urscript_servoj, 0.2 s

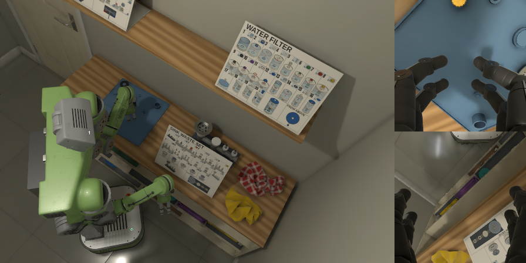R joints -11 -54 94 78 105 164 27, 362 -141 200, 0 0 -100, 0 100 0, 126, tips 18 -74 147, 18 74 147, -18 74 147, -18 -74 147. L joints 58 -30 50 94 119 149 -19, 242 453 88, 1 0 -100, -18 98 0, 34, tips 18 25 146, 18 -25 147, -18 -24 147, -18 25 147. Torso joints 777. Base. Camera 274 -549 1775, 19 43 -88, 97 -20 12
servoj([-0.1986, -0.9378, 1.6382, 1.3674, 1.8377, 2.8687, 0.4662]) # right
rq_move(0) # right
set_thumb([0.018, -0.074, 0.147]) # right
set_index([0.018, 0.074, 0.147]) # right
set_middle([-0.018, 0.074, 0.147]) # right
set_ring([-0.018, -0.074, 0.147]) # right
servoj([1.0135, -0.5270, 0.8693, 1.6366, 2.0844, 2.6009, -0.3235]) # left
rq_move(187) # left
set_thumb([0.018, 0.025, 0.146]) # left
set_index([0.018, -0.025, 0.147]) # left
set_middle([-0.018, -0.024, 0.147]) # left
set_ring([-0.018, 0.025, 0.147]) # left
set_torso([0.777])
set_base([0.000, 0.000, 0.0000])

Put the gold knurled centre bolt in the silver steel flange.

servoj([1.1345, -0.5911, 0.8163, 1.7145, 2.1372, 2.5248, -0.3518]) # left
rq_move(185) # left
set_middle([-0.018, -0.025, 0.147]) # left
set_base([0.000, 0.000, 0.0002])
